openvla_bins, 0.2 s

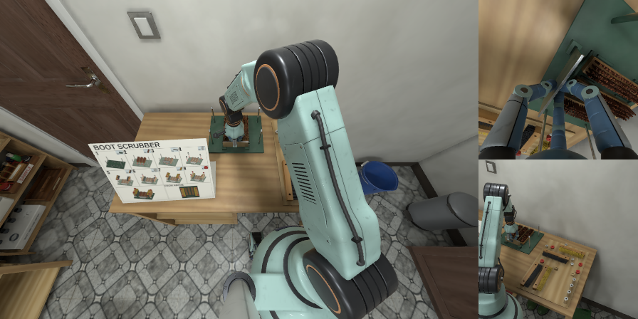R -18 -87 803, 3 47 88, 1 -88 47, 1, tips 0 -11 147, 6 4 146, -5 4 145. Base. Head 0 62. Camera 741, 0 -47 -88

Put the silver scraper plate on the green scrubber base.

128 128 130 128 128 128 0 128 128 128 128 128 128 128 128 128 128 128 128 128 128
